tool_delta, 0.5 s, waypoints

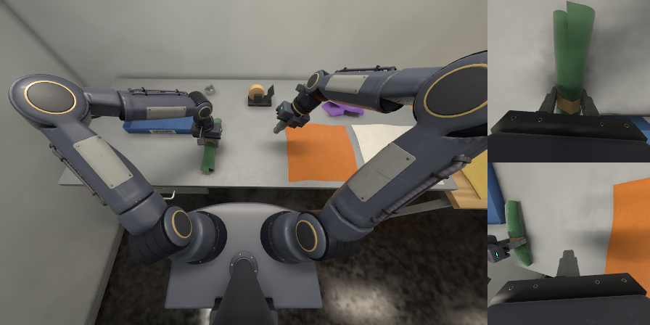R 133 523 410, -43 90 0, 90 43 0, 0. L -144 609 399, 0 100 -1, -100 0 9, 42. Base. Head 0 63. Camera 1488, 0 89 45, 100 0 0

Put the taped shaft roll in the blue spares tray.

R499501500500500500500 L500500490500499499490 B500500500 E497496
